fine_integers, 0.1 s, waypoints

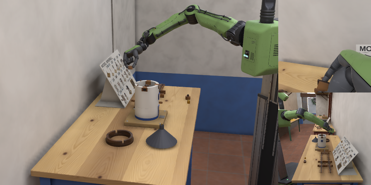R 535 -509 1086, 29 64 -71, 88 -47 -7, 11, tips 15 29 124, 15 64 125, 7 45 63, -10 43 56. Base. Camera 1254 1367 1643, -36 -87 -34, -92 38 0
53485,-50944,108574,-22128,-12728,-8495,1076,1534,2890,12396,1514,6410,12474,691,4522,6299,-988,4257,5598,0,0,0

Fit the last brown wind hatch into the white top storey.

54006,-44626,104541,-22136,-12713,-8435,0,1626,3878,12085,1656,5446,12206,690,4444,6354,-986,4260,5591,-46,0,12
